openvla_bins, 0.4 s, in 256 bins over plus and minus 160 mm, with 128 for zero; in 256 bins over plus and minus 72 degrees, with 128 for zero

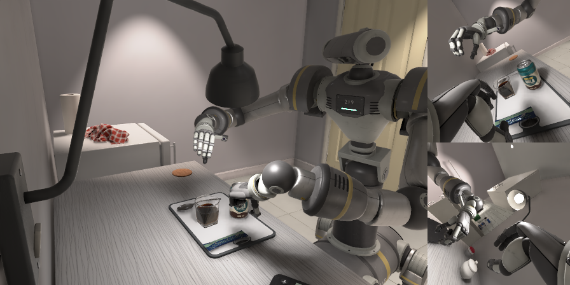R -22 44 855, -11 87 -49, 17 -47 -87, 25, tips 13 21 105, 18 58 105, 3 58 105, -10 59 102, -23 61 92. L 84 184 801, -1 85 53, 69 39 -61, 29, tips 13 -11 91, 13 -68 91, 5 -37 63, -8 -34 55, -18 -33 50. Camera 534, 0 -96 -28

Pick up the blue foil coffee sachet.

128 128 128 128 128 128 80 128 128 128 128 128 128 128 128 128 128 128 128 128 128 128 104 157 153 107 142 133 93 128 128 128 128 128 128 128 128 128 128 128 128 128 128 128
